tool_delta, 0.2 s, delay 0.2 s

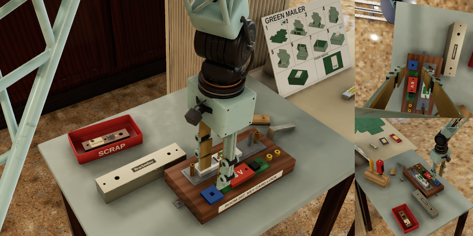R 85 646 606, 0 100 1, -56 -1 83, 58. Base. Camera 778, 0 63 78, 100 0 0

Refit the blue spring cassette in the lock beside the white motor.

R505495542501501500500 B500500500
